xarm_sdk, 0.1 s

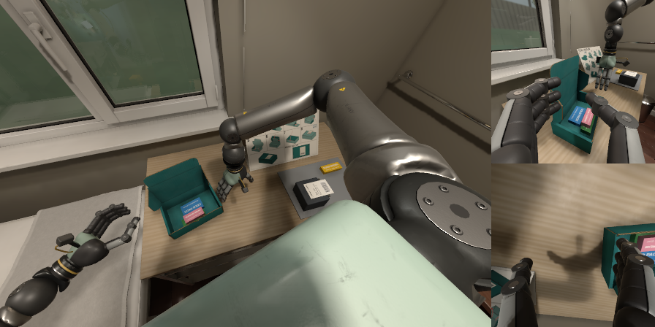R 466 -191 122, 1 -1 -100, -2 100 -1, 126, tips 0 -75 145, 23 74 147, 0 74 147, -23 74 147. L 472 178 256, 46 -88 -8, -89 -46 -7, 38, tips 0 29 145, 23 -28 147, 0 -27 146, -23 -27 147. Base. Head -30 52. Camera 120 -36 777, 53 -31 -79, -50 -87 0
right.set_servo_cartesian([466.1, -191.3, 121.8, -179.7, 0.5, -179.1])
right.set_gripper_position(850)
right.move_thumb(0.0, -75.5, 144.8)
right.move_index(23.0, 73.7, 146.8)
right.move_middle(0.0, 74.3, 147.0)
right.move_ring(-23.0, 73.6, 146.7)
left.set_servo_cartesian([471.8, 178.5, 255.5, -137.9, -83.8, -104.7])
left.set_gripper_position(258)
left.move_thumb(0.0, 29.0, 145.0)
left.move_index(23.0, -27.6, 146.8)
left.move_middle(0.0, -26.9, 146.3)
left.move_ring(-23.0, -27.1, 146.8)
base.move(0.0, 0.0, 0.0)
head.move(-29.9, 52.0)

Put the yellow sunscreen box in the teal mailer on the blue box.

right.set_servo_cartesian([455.2, -255.3, 122.2, -179.6, 0.5, -180.6])
right.move_thumb(0.0, -76.1, 145.5)
right.move_index(23.0, 73.3, 147.3)
right.move_middle(0.0, 74.2, 147.0)
right.move_ring(-23.0, 74.5, 146.8)
left.set_servo_cartesian([471.8, 178.1, 255.7, -138.0, -83.8, -104.6])
left.set_gripper_position(256)
left.move_thumb(0.0, 29.2, 145.1)
left.move_index(23.0, -27.8, 146.1)
left.move_middle(0.0, -27.0, 146.2)
left.move_ring(-23.0, -27.0, 146.7)
